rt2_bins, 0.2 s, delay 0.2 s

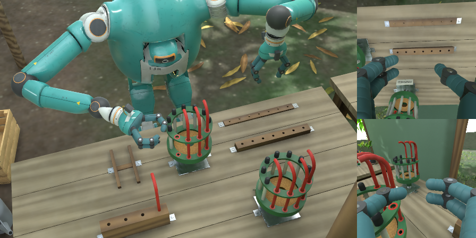R 568 -118 263, 68 73 -8, 73 -68 -1, 26, tips 0 -22 130, 12 21 130, -12 21 131. L 452 286 293, 0 0 -100, 9 100 0, 56, tips 0 37 146, 12 -36 146, -12 -36 147. Base. Camera 1363 -259 1273, -63 16 -76, 28 96 -4

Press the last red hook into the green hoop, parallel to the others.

0 148 99 121 128 128 131 203 128 128 128 128 128 128 128 128 128 128 128 128 128 128 128 141 128 128 128 128 128 128 128 128 128 128 128 128
